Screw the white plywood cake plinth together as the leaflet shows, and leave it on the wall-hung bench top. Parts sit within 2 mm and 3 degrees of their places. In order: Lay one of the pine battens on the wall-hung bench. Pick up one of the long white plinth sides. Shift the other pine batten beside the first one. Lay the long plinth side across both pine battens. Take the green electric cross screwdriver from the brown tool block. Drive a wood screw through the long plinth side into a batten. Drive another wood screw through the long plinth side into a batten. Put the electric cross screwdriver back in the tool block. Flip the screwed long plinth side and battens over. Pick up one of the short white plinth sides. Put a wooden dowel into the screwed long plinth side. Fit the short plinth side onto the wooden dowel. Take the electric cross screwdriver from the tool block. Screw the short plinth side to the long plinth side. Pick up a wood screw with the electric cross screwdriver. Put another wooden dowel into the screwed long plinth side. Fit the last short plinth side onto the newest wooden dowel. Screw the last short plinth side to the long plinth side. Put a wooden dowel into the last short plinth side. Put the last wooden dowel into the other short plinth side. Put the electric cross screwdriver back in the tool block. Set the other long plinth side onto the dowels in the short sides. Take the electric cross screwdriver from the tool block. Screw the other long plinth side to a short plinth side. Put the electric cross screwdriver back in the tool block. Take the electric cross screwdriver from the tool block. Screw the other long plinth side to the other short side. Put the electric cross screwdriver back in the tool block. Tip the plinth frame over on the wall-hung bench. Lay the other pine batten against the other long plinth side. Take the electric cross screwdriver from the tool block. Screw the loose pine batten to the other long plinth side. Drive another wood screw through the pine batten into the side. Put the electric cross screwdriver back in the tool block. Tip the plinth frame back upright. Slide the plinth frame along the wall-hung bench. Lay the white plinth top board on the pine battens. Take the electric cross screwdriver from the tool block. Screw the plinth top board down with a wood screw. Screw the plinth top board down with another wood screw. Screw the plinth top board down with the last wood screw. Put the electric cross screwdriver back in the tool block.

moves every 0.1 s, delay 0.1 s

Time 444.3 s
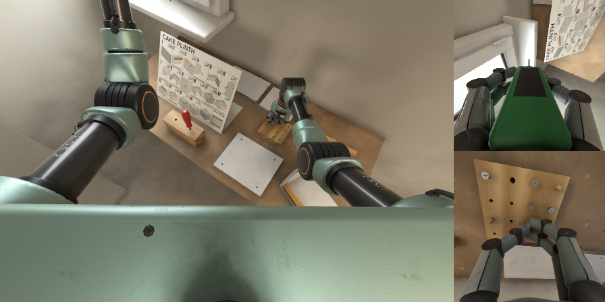C565 R557685375499600507409496541000t500492645i512508646m488503646e558607293 L452563407502573569447559439035t500526645i512474646m488474646e449580313

hold
hold
hold
hold
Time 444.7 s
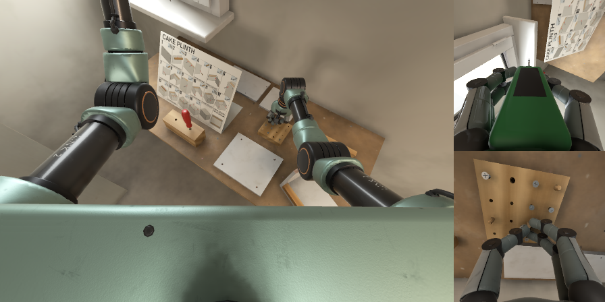C565 R557685375499600507409496541000t500492645i512508647m488503646e558607293 L452563407502573569447559439035t500526645i512474646m488474646e449580313

hold
hold
hold
hold
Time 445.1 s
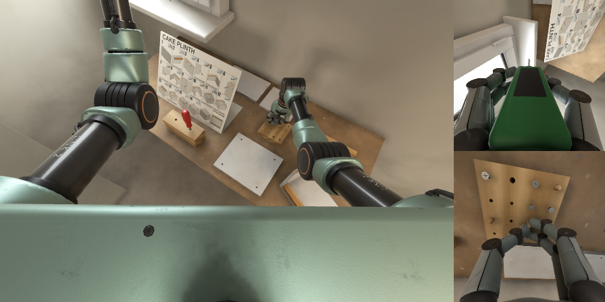C565 R557685375499600507409496541000t500492645i512508647m488503646e558607293 L452563407502573569447559439035t500526645i512474646m488474646e449580313

hold
hold
hold
hold
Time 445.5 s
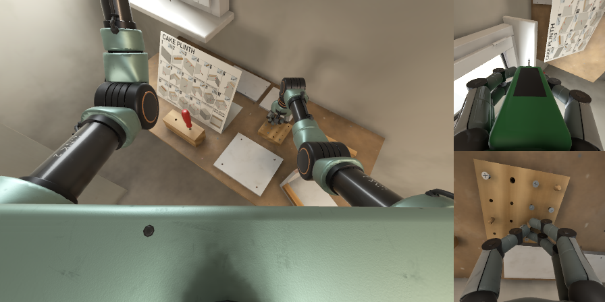C565 R557685375499600507409496541000t500492645i512508647m488503646e558607293 L452563407502573569447559439035t500526645i512474646m488474646e449580313

R500496498
R500493498
R500490498
R500488498
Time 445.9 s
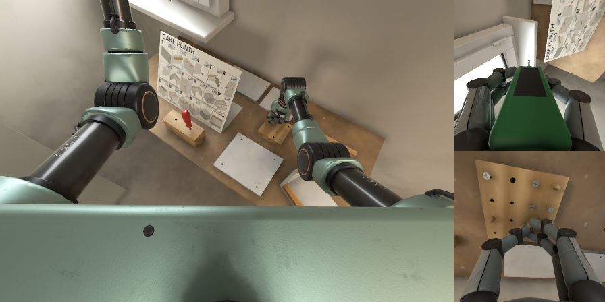C565 R557683375499600507409496541000t500492645i512508647m488503646e558608292 L452563407502573569447559439035t500526645i512474646m488474646e449580313

R500486498
R500484498
R500485498
R500488499
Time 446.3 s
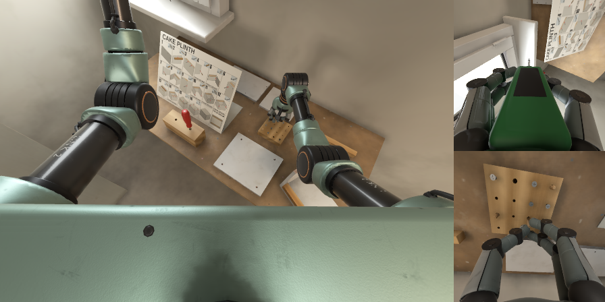C565 R557679375499600507409496541000t500492645i512508647m488503646e558609291 L452563407502573569447559439035t500526645i512474646m488474646e449580313

R500492499
R500493499
hold
hold
